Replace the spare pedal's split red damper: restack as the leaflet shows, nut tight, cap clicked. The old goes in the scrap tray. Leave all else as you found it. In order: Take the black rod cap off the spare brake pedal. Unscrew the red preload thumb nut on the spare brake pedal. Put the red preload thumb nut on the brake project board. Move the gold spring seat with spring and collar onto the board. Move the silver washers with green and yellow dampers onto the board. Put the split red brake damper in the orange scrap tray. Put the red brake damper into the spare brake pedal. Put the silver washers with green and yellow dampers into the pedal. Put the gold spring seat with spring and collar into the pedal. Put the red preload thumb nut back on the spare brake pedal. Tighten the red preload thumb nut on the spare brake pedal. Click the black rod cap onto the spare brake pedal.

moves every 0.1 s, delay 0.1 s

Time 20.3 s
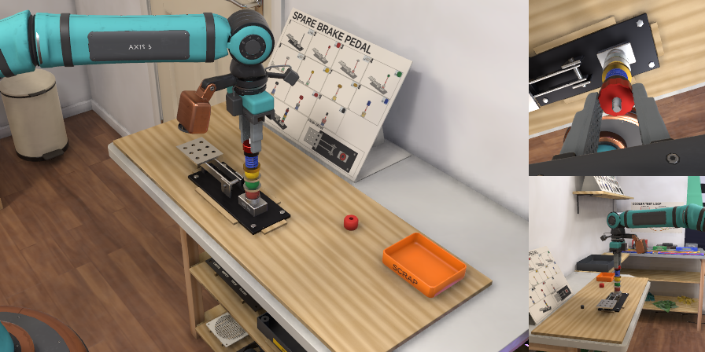C535 R491680533500600500555500416031

R498499499500429500500
R498499499500426500500
R498499499500426500500
R498499500500426500500
R498499500500426500500
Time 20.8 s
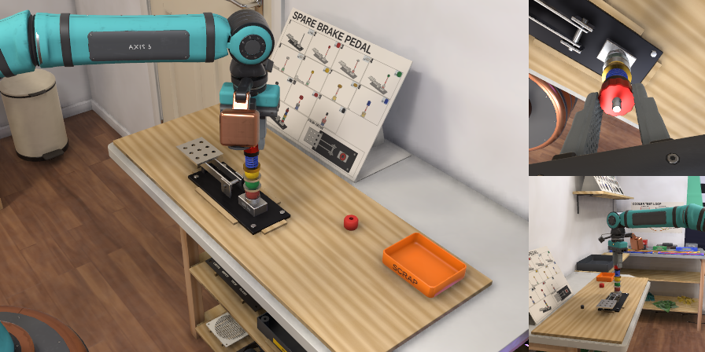C535 R491680533500600500600500496031

R498499500500425500500
R498499500500425500500
R498499500500425500500
R498499499500426500500
R498499499500426500500
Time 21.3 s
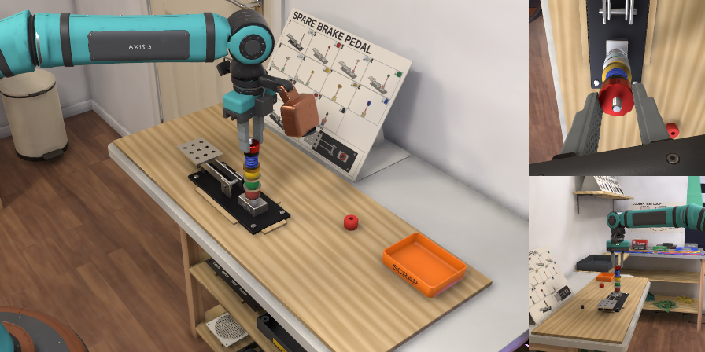C535 R492680533500600500554500584031

R498499499500426500500
R498498499500426500500
R498498499500426500500
R498498499500426500500
R498498499500425500500
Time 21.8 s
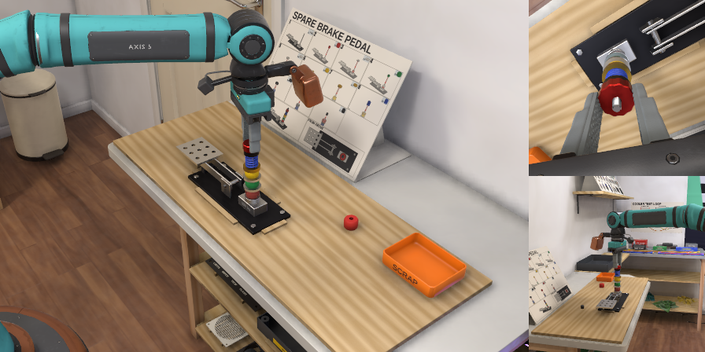C535 R492680533500600500456500590031

R498498499500425500500
R498498499499425500500
R498498499499426500500
R498498499499426500500
R498498499499426500500
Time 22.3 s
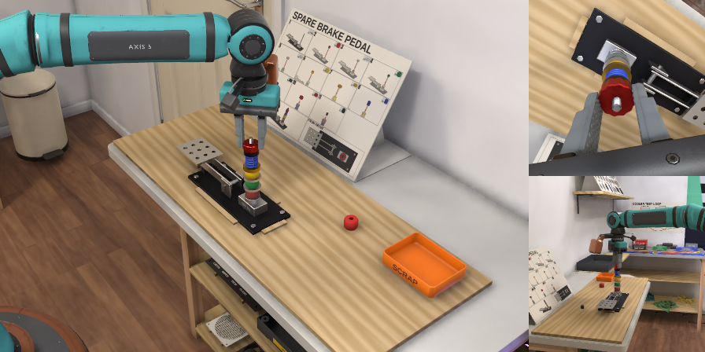C535 R491680533500600500400500508031

R498498499500426500500
R498498499500426500500
R498498499500426500500
R498498499500431500500
R498498499500440499500
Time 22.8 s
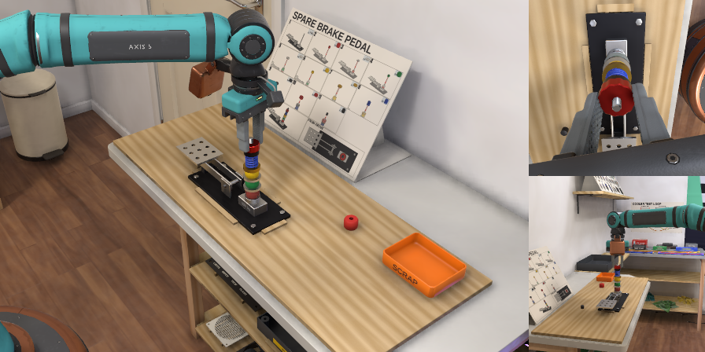C535 R491680533500600500441500419031

R498498499500455499511
hold
R498499499500488500500
R499499500
R499499500500506500500
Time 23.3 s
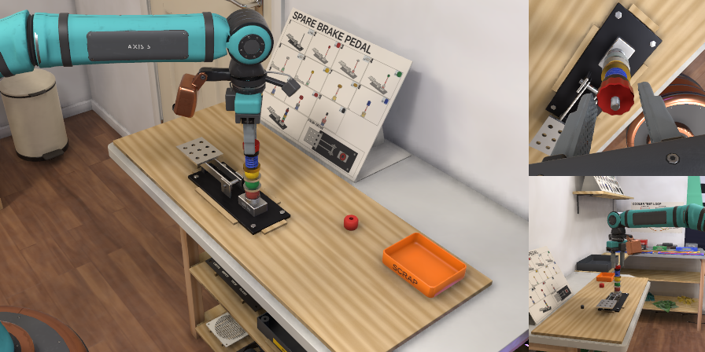C535 R491680532500600500496500400042

R499498500500520500500
R499498500500537500500
R499498500500554500500
R499499500500565500500
R499499499500571500500
